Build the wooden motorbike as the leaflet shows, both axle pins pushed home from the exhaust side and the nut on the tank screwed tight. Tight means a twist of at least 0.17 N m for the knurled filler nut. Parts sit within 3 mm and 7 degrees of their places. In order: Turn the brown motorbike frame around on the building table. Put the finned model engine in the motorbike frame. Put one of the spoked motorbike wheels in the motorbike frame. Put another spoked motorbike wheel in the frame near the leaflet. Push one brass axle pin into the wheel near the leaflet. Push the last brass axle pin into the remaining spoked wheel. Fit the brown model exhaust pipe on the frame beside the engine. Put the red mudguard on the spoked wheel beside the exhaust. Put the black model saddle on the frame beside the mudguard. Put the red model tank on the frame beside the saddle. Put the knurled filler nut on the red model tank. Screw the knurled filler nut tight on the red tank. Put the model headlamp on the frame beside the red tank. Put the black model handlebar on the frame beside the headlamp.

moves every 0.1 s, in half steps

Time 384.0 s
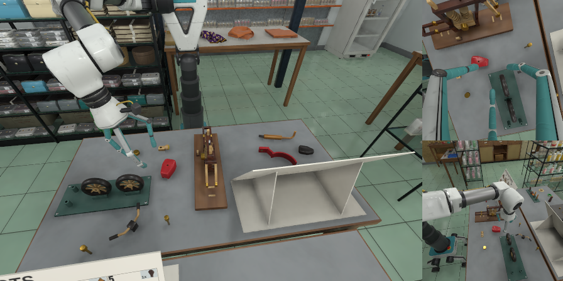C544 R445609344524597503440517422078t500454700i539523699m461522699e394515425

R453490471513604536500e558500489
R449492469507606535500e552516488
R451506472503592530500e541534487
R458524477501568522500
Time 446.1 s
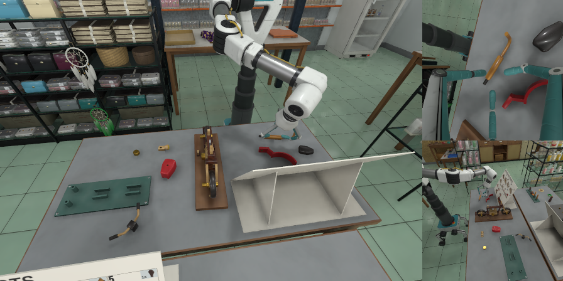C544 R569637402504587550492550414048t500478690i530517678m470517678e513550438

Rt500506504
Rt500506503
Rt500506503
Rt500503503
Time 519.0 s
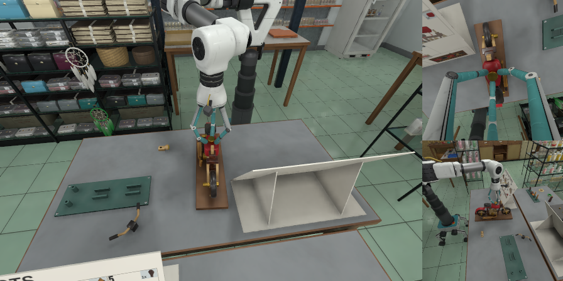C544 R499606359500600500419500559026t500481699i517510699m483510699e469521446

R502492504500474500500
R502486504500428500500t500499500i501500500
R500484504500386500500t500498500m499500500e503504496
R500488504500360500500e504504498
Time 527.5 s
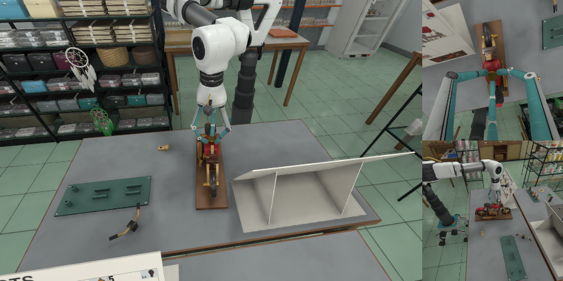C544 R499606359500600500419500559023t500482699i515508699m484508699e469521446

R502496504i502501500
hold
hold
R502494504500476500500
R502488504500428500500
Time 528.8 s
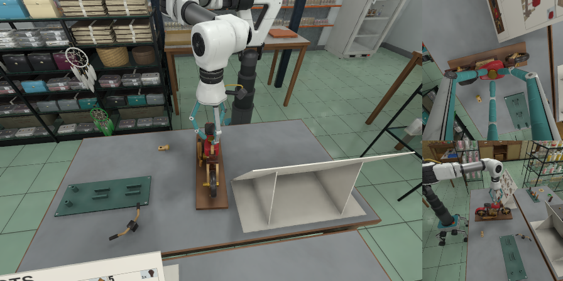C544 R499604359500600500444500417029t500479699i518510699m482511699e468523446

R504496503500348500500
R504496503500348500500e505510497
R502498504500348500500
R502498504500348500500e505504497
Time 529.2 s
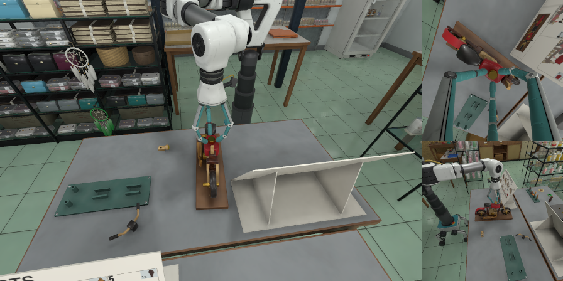C544 R499604359500600500527500404031t500478699i519511699m481511699e468524446

R502496504500348500500
R502496504500348500500
R502496504500348500500
R502498504500348500500e505506497
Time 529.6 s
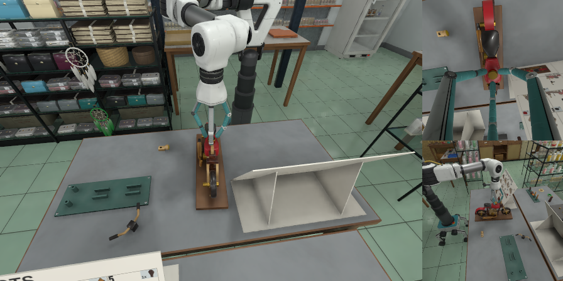C544 R499604359500600500591500458031t500478699i519511699m481511699e468525446

R502498504498348501500
R502496504498348501500
R502496504498348501500
R502496504500350500500e508506493
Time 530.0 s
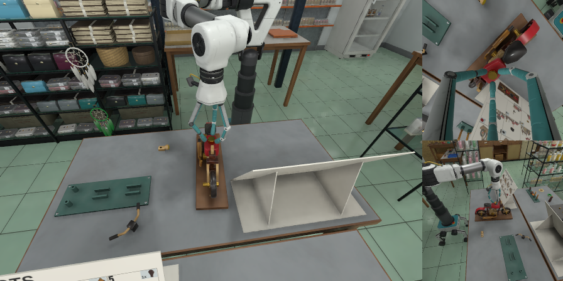C544 R499604359500600500590500543031t500478699i519511699m481511699e468526446

R502498504500350500500
R504496503500348500500
R502500504500348500500e507504496
R502506504500348500500
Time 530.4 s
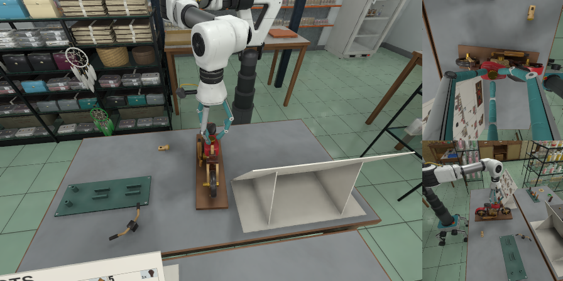C544 R499604359500600500537500593031t500478699i519511699m481511699e468526446

R502510504498374501500
R502506504498420501500
hold
hold
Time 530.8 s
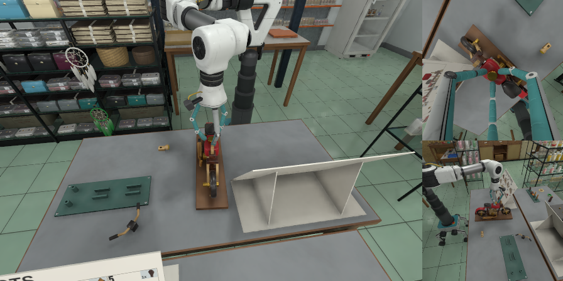C544 R499606359500600500471500596031t500478699i519511699m481511699e467527446

R502496504500498500500
hold
hold
Rt500502500i498499500m502498500
R504496503t500504500i496498500m504497500
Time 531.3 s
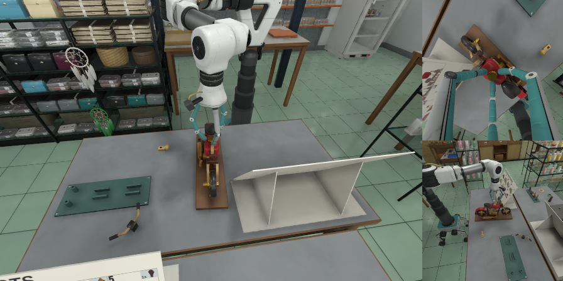C544 R499606359500600500470500595030t500479699i518511699m482511699e467527446

Rt500504500i496498500
R503496501500508500500t500504500i496498500m504498500
R501496502500548500500t500503499i496498498m505497498
R502498504500594500500t500506498i491495497m510494497e505500497
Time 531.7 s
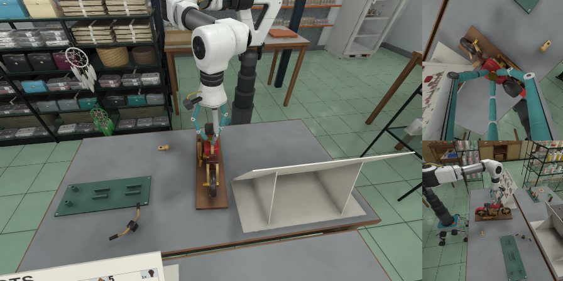C544 R499606359500600500483500598021t500483699i515508699m485509699e468527446

R502498504500632500500t500507497i490494496m511493495
R502496504500646500500t500508498i489494496
R502496504500650500500t500508498i488494496m511493496e507496496
R502496504500652500500t500509497i486494495m512492495
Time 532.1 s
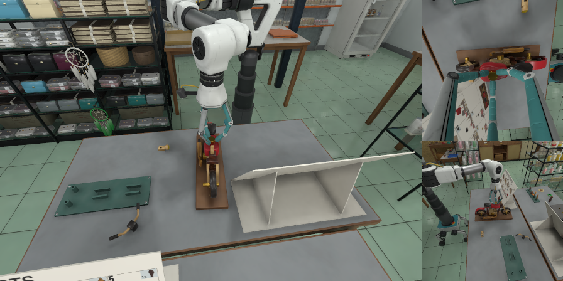C544 R499606359500600500560500580019t500484699i514508699m487508699e468527446

R502496504501652502500t500510496i484493494m514491494
R502496504501652502500t500511496i483492493m514490494e510498497
R502496504500652500500i483492494
R502496504498652501500
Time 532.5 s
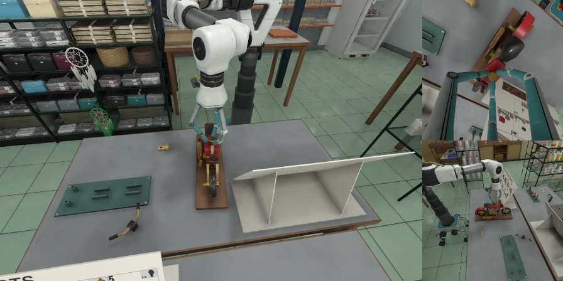C544 R499606359500600500599500517019t500484698i514508699m486508698e468526446

R502496504498652501500e505500497
R502496504500652500500
R502496504500652500500e509494495
R501496502500652500500
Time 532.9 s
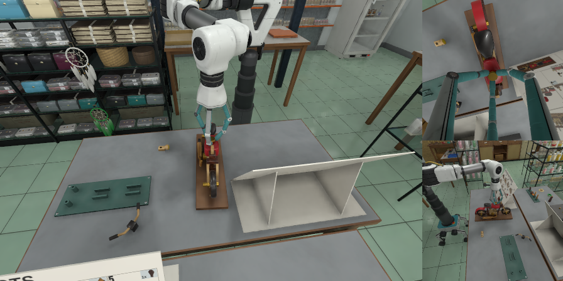C544 R499606359500600500569500427018t500484698i514508699m486507698e468525446

R501496502500652500500
R501496502500652500500e506498499
R502496504498652501500
R502494504498652501500i484492494m515492495
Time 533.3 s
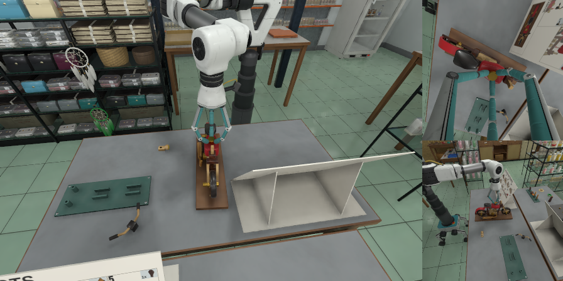C544 R499606359500600500489500401018t500484698i513508699m486507698e469524446

R502496504500652500500e507494496
R501496502500652500500
R501496502500652500500
R502496504498652501500
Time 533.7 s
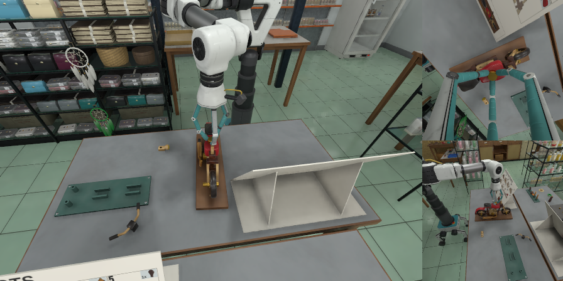C544 R499606359500600501417500444019t500484698i513507699m486507699e469523446

R502496504498652501500e504494498
R502496504498652501500
R501496502500652500500
R501496502500644500500e505496497
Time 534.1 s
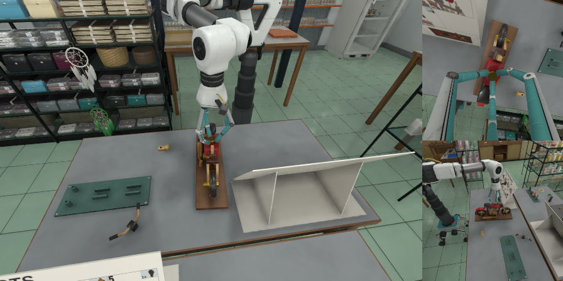C544 R499606359500600500401500516019t500484698i513508699m486508699e469522446

R501496502500602500500
R502494504500556500500
hold
Rt500506498i489495496m511495496
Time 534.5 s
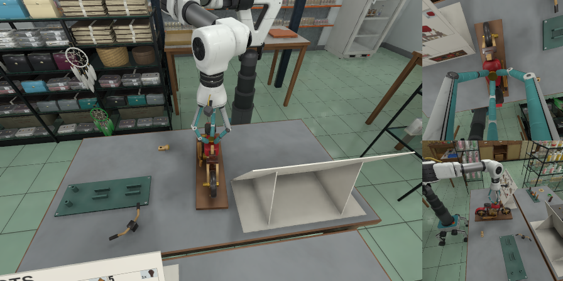C544 R499606359500600501419500558019t500484698i513508699m486508699e469521446

hold
R500496504498500501500
hold
hold
R501496502
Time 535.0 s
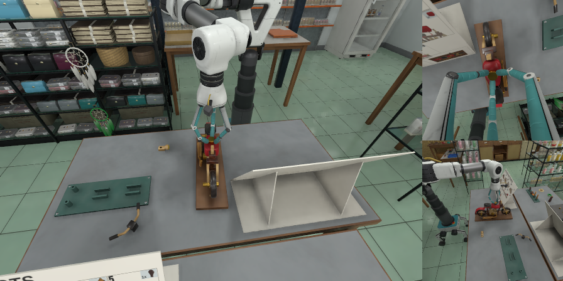C544 R499606359500600500419500558019t500484698i514508699m486508699e469521446

Rt500504499i495497498m505497498
R501494502t500501500i500500501m501500500
Rt500499500i501501500m499500500
Rt500498500i501501500m499501500
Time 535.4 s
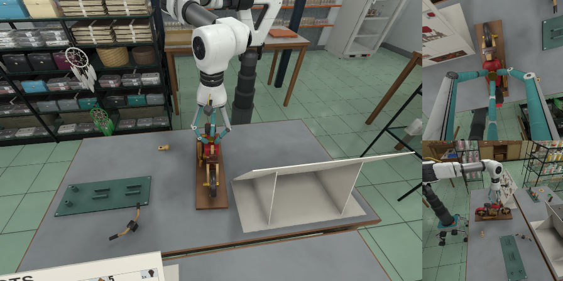C544 R499606359500600500419500558023t500482699i515509699m484509699e469521446

Rt500498500i502501500m499501500
Ri502501500
hold
Rt500501500
R502494504500474500500
R503488505500428500500
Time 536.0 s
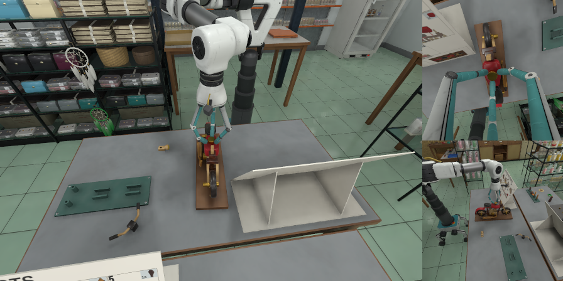C544 R499606358500600500419500558025t500481699i517510699m483509699e469521446

R503486505500384500500e501504497
R503488505500360500500e502504499
R502492504500352500500t500499500i501500500m499501500e507508496
R502494504500348500500t500498500i502501500m498501500e504508498
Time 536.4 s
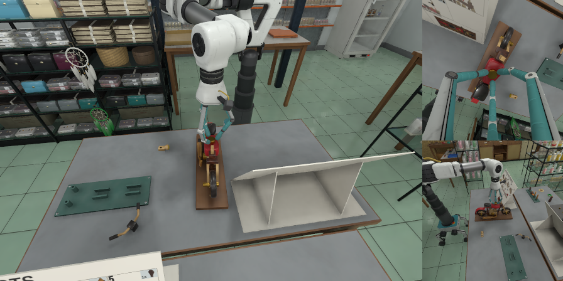C544 R499604359500600500400500500025t500482699i517510699m483509699e468521446

R501496502500348500500t500497501
R502498504500348500500
R502498504500348500500
R502498504500348500500e504510498
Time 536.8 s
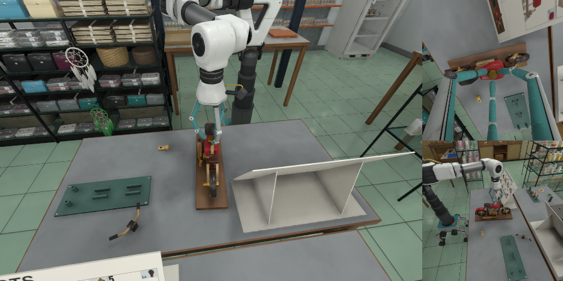C544 R499604359500600500436500423030t500478700i519511699m481510700e468523446

R502496504500348500500
R502496504500348500500
R502496504500348500500e505508497
R502498504500348500500
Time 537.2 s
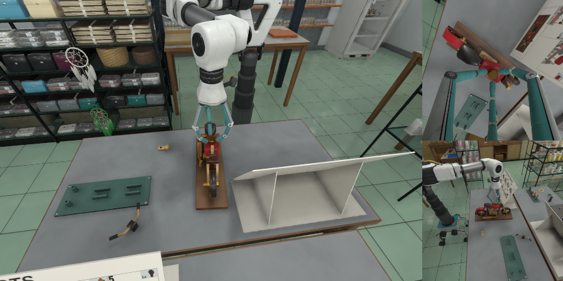C544 R499604359500600500517500401030t500478700i519511699m481510700e468524446

R502498504498348501500e504504495
R504496503498348501500
R502496504500350500500
R502498504500350500500e505508497
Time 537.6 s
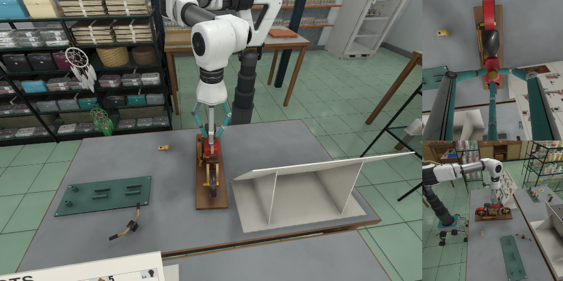C544 R499604359500600500586500449030t500478700i519511699m481510700e468525446

R502498504500348500500
R504496503498348501500
R502496504498348501500e504502498
R502496504500348500500
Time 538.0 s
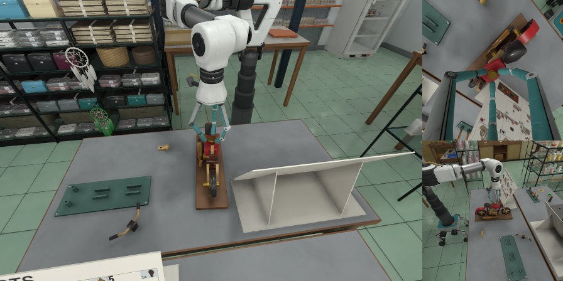C544 R499604359500600500594500533030t500478700i519511699m481510700e467526446

R501496502500348500500
R502498504501348502500
R502502504498348501500e502506499
R502508504498348501500
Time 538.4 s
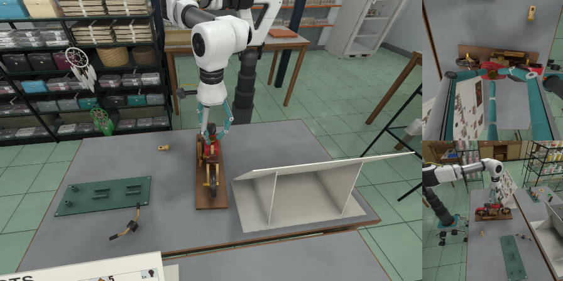C544 R499604359500600500525500597030t500478700i519511699m481510700e468526446

R502508504500374500500
R502506504500420500500
hold
hold
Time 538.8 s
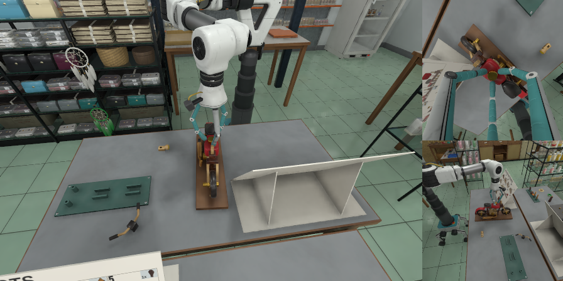C544 R499606359500600500470500595030t500478700i519511699m481510700e468527446

hold
hold
R502494504t500503500i498499500m503499500
Rt500505500i496498500m504498500
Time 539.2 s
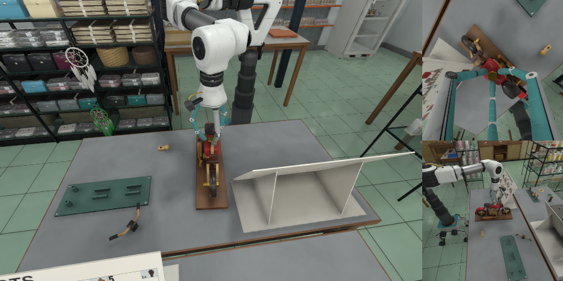C544 R499606359500600500469500595029t500479700i518510699m482510700e468527446

R502494504t500505500m504498500
R502496504500508500500t500503500i496498500m503498500
R502498504500548500500t500504499i497498499m505497498
R502498504500596500500t500506498i494496498m508495497e505500497
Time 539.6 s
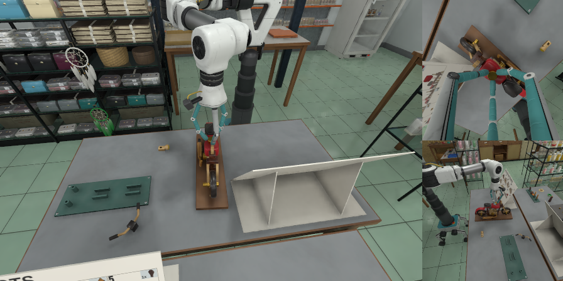C544 R499606359500600500482500598021t500483700i515508699m486509699e468527446

R502498504500632500500t500507497i492496497m509494496
R501496502498646501500t500508497i490496497m509493497
R502496504500650500500t500509497i489495496m511492496e505498497
R502496504500652500500t500510497i487494495m513490495
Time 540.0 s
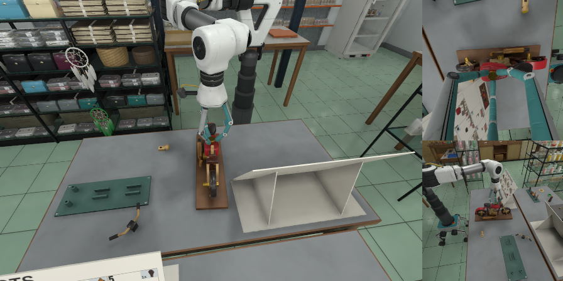C544 R499606359500600500560500580019t500484699i514508699m486509699e468527446

R502496504500652500500t500512496i485493494m514489494
R502496504501652502500i484492494m515489494e510500497
R502496504500652500500
R502496504500652500500e509496495
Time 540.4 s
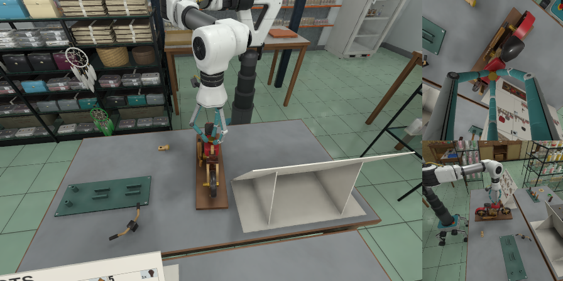C544 R499606359500600500599500517019t500484699i514508699m486508699e468526446

R502496504500652500500
R502494504500652500500e509496495
R502496504500652500500
R502494504500652500500e507498496
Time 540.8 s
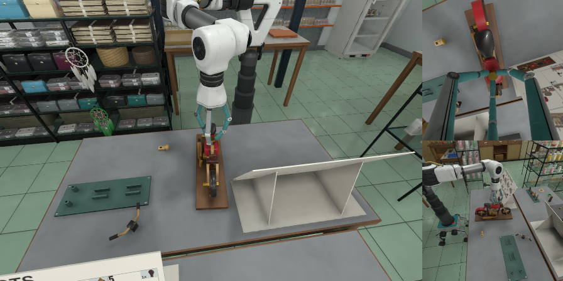C544 R499606359500600500569500428019t500484699i514508699m487508699e468526446

R502496504500652500500
R502494504500652500500e509492495
R502494504500652500500
R502494504500652500500
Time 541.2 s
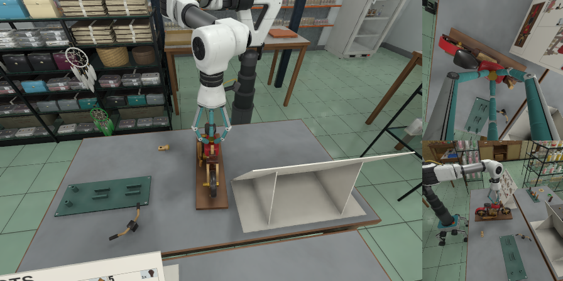C544 R499606359500600500500500400019t500484699i514508699m487508699e468524446

R502496504500652500500e507498496
R502496504500652500500
R502494504498652501500
R502494504498652501500
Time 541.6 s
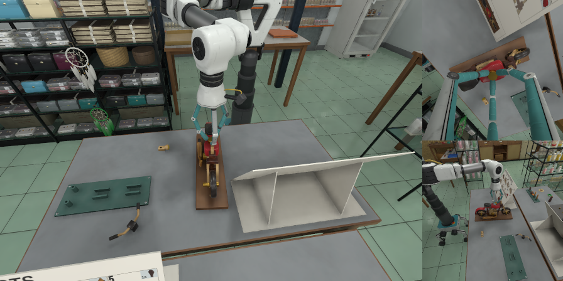C544 R499606359500600500417500444019t500484699i514508699m487508699e468524446

R501494502498652501500e505496497
R501496502500652500500
R501494502500652500500e508490498
R501496502500646500500
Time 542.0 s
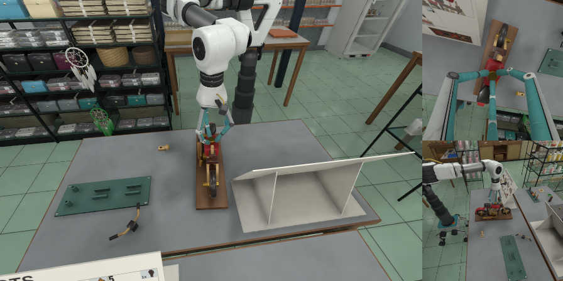C544 R499606359500600500404500527019t500484699i514508699m486508699e469523446

R502494504498604501500
R502496504498558501500
hold
Rt500509497i487494495m513492495
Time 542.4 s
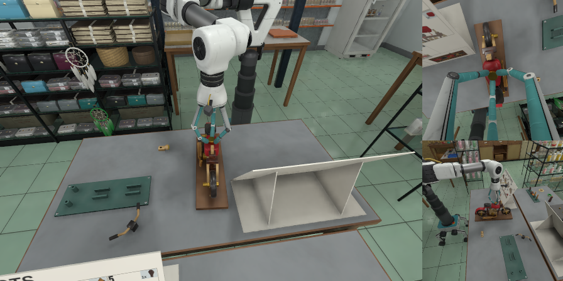C544 R499606359500600500419500558019t500484699i514508699m486508699e469522446

Rt500507498i490495496m510494496
hold
Rt500504499i495497498m505496498
R501494502t500501500i499500500m500499500
Rt500499500i501500500m499500500
Rt500499500i501501500m499500500
Rt500498500i502501500m499500500
Rm499500500
hold
